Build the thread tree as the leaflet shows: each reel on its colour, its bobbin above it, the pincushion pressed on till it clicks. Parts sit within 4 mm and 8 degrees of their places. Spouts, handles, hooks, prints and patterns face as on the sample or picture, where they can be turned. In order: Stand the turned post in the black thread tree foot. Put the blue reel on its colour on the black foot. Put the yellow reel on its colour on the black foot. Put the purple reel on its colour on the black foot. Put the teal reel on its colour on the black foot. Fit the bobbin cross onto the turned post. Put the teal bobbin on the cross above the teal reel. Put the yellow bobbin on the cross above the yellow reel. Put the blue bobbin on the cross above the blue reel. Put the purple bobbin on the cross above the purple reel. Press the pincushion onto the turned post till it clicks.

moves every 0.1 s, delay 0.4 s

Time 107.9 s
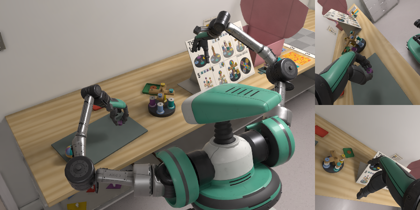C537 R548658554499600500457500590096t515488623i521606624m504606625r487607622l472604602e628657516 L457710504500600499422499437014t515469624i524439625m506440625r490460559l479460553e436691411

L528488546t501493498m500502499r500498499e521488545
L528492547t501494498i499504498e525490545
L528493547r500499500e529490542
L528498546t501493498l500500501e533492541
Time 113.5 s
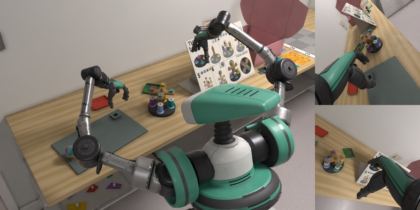C537 R548658554499600500457500590096t515488623i521606624m504606625r487607622l472604602e627658516 L451700520501600501434502425065t515493624i523413625m506413625r490460566l479461560e439684429

L463508461499496500500
L464509460500496500500
L464509460500496500500
L463512461499496500500
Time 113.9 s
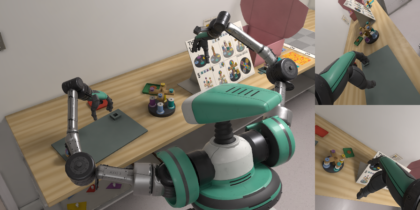C537 R548658555499600500457500590096t515488623i521606624m504606625r487607622l472604602e628657515 L435703502500600501438501421065t515493624i523413625m506413625r490460566l479461560e436688413

L465515464499496500500
L470518468499496501500
L476518475500496501500
L485516484
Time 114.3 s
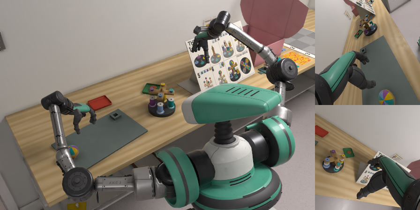C537 R548658554499600500457500590096t515488623i521606624m504606625r487607622l472604602e628657516 L419707485501600501443501418065t515493624i523413625m506413625r490460566l479461560e436691400

L493512492500499500500
L498506497
hold
hold
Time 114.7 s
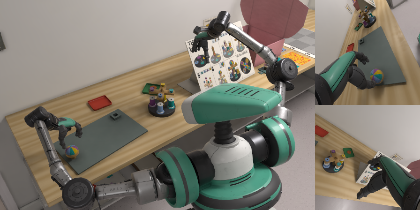C537 R548658554499600500457500590096t515488623i521606624m504606625r487607622l472604602e628657516 L407714472500600501448501414065t515493624i523413625m506413625r490460566l479461560e438693391

L500506500
L500513500499500500500
L500517500
L501517499
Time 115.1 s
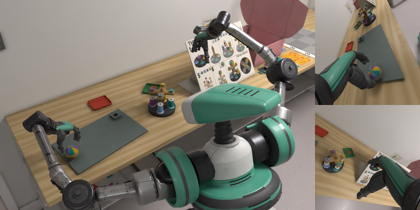C537 R548658555499600500457500590096t515488623i521606624m504606625r487607622l472604602e628657516 L406717471500600501449501414065t515493624i523413625m506413625r490460566l479461560e438694389

L501516499
L500513499
L500507500
hold
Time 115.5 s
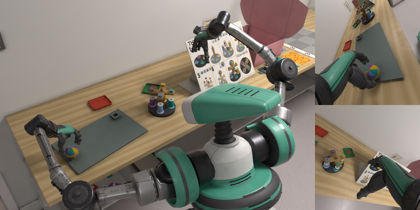C537 R548658555499600500457500590096t515488623i521606624m504606625r487607622l472604602e628657516 L406722471500600500448500414065t515493624i523413625m506413625r490460566l479461560e439694388

hold
hold
Lt500494500i500506500m500506500
Lt500489500i500511500m500511500
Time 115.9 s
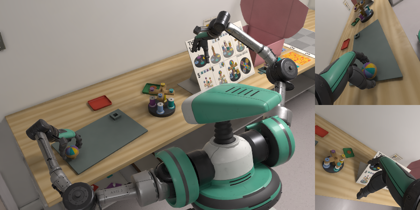C537 R548658555499600500457500590096t515488623i521606624m504606625r487607622l472604602e628657516 L406727471500600500449500414065t515493624i523413625m506413625r490460566l479461560e439695387

Lt500491500i500505501m500504500r500500499l500500499
Lt500499500i500501500m500501500r500500499l500500499
Lt500492499i500505499m500505499
Lt501479496i499513498m500512497r500500497l500499498
Lt503466491i499518497m500517495l501500497
Lt503466491i498518497m500517495r500500497l501500497
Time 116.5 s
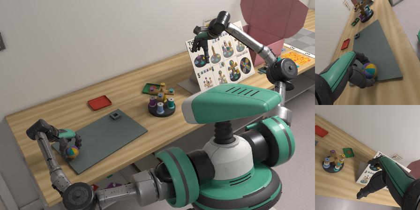C537 R548658555499600500457500590096t515488623i521606624m504606625r487607622l472604602e628657516 L406727471500600500449500414052t515487625i524420625m506420625r490460566l479461560e439695387

L501495500i498519497m499518496r500500497l501500498
L502488501500499500500t502469492i498518497m499517496r500500497l500500498
L505478505500497500500t502472494i499516498m500514497r500500497l500500498
L511467510500495500500t502476495i499513498m500512497r500500497l500500498
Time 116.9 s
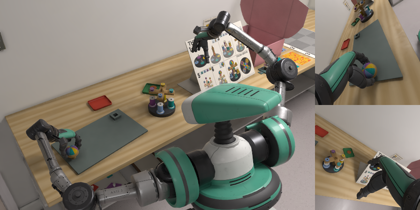C537 R548658555499600500457500590096t515488623i521606624m504606625r487607622l472604602e628657516 L406727471500600500449500414049t515485624i524421625m506421625r490460563l479460557e439695387

L518462516500494501500t501480497i499511499m500510498l500499498
L526463523500493501500t501484497i499509499m500508498r500499498l500499498
L532468529500493500500t501486498i499508499m500507499
L536473532500493500500t501487498m500506499l500499499
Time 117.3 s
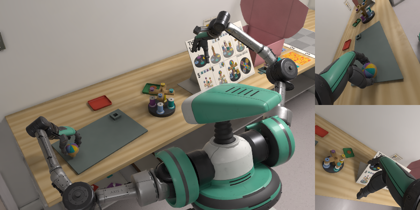C537 R548658554499600500457500590096t515488623i521606624m504606625r487607622l472604602e628657516 L407722472500600500450500413048t515485624i524422625m506422625r490460560l479461554e439695388

L537477534500493500500t501483498i499509499m500508499r499499499
L538480534500492500500t501480497i499510499m500509498l500499499
L539483534501492500500t502479496i499511498m500510497r500499499e497490523
L540485535501493500500r500498499
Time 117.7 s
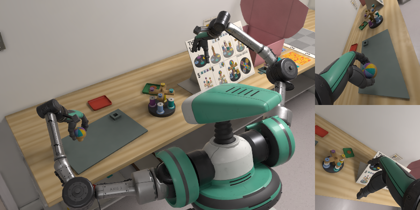C537 R548658554499600500457500590096t515488623i521606624m504606625r487607622l472604602e628657515 L417707481500600500459500409049t515486624i524421625m506422625r490460558l479460552e437693393

L540486536501493500500
L540488536500493499500
L541490536500493499500t501478496m500509498
L541491536501492500500
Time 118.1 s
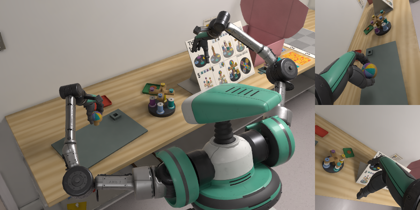C537 R548658555499600500457500590096t515488623i521606624m504606625r487607622l472604602e628657516 L434698496500600500469499405049t515486624i524422625m506422625r490459557l478458551e436690403

L541492536501492500500
L540494536500493500500e511486536
L540495536500493500500e514485536
L541495536501493501500e517486537
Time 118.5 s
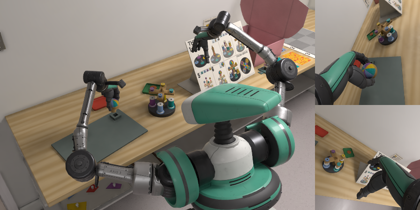C537 R548658555499600500457500590096t515488623i521606624m504606625r487607622l472604602e627658516 L451693512500600499479499402049t515486624i524422625m506422625r490457556l478458551e437686417

L541497536501493500500e520487537
L541499537501493500500
L541499537501492500500
L541502536500492500500
